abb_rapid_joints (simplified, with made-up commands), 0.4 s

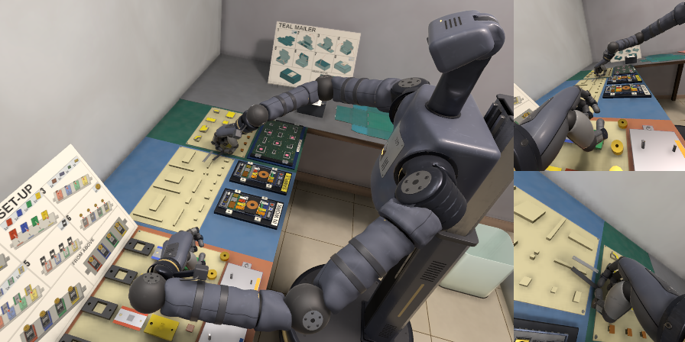R joints 66 37 -81 92 34 -71 74, 629 -175 2, 3 0 -100, 98 -19 3, 0, tips 18 36 106, 19 54 108, 7 44 65, -10 41 58, -21 40 53. L joints 40 37 -9 58 102 -106 -54, 520 309 69, -34 -53 -78, -43 82 -38, 4, tips 18 -34 107, 18 -61 108, 6 -43 73, -10 -40 66, -21 -39 59. Torso joints 642. Base. Camera 330 800 790, 13 -75 -65, -96 -25 10
T_ROB_R: MoveAbsJ [66.0,37.2,-80.7,92.4,33.6,-70.9,73.6], v10, fine, tool0;
T_ROB_R: g_MoveTo 0.0;
T_ROB_R: Set_thumb [17.9,35.6,106.0];
T_ROB_R: Set_index [19.1,54.3,107.9];
T_ROB_R: Set_middle [6.6,43.8,65.4];
T_ROB_R: Set_ring [-9.5,41.0,58.4];
T_ROB_R: Set_little [-21.4,40.3,53.1];
T_ROB_L: MoveAbsJ [39.8,37.1,-8.6,57.8,102.3,-105.9,-53.9], v10, fine, tool0;
T_ROB_L: g_MoveTo 3.6;
T_ROB_L: Set_thumb [17.5,-33.6,106.5];
T_ROB_L: Set_index [18.0,-61.3,107.8];
T_ROB_L: Set_middle [6.1,-43.0,73.4];
T_ROB_L: Set_ring [-9.8,-40.4,66.1];
T_ROB_L: Set_little [-21.5,-39.4,59.4];
Set_torso [642.2];
Set_base [0.0,0.0,0.0];

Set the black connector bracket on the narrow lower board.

T_ROB_R: MoveAbsJ [68.1,37.0,-81.8,103.9,32.5,-79.1,77.8], v200, fine, tool0;
T_ROB_R: g_MoveTo 0.2;
T_ROB_R: Set_thumb [18.4,39.2,104.1];
T_ROB_R: Set_index [19.7,50.7,105.9];
T_ROB_R: Set_middle [6.6,44.8,64.4];
T_ROB_R: Set_ring [-10.5,42.0,57.4];
T_ROB_R: Set_little [-21.1,40.4,52.8];
T_ROB_L: MoveAbsJ [39.9,37.0,-8.6,57.7,102.3,-106.0,-54.0], v10, fine, tool0;
T_ROB_L: Set_thumb [17.6,-33.6,106.4];
T_ROB_L: Set_index [17.8,-61.0,107.8];
T_ROB_L: Set_middle [5.8,-43.5,72.9];
T_ROB_L: Set_ring [-9.8,-40.1,65.8];
T_ROB_L: Set_little [-21.4,-39.7,59.0];
